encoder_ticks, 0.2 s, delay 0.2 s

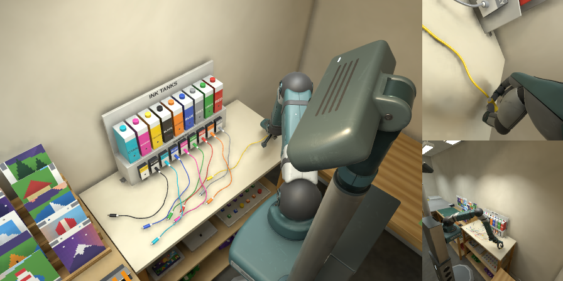R joints 51 64 97 -25 -41, 437 -486 26, -16 -44 -88, 94 -33 0, 2, tips 18 34 106, 19 56 108, 6 45 62. Torso joints 788. Base. Camera -110 531 1197, 46 -50 -74, -73 -68 1
2630,2771,3149,1760,1579,2,18,34,106,19,56,108,6,45,62,788,0,0,2048

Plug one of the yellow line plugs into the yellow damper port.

2631,2756,3157,1769,1578,0,17,36,104,20,49,104,6,45,62,788,0,0,2048
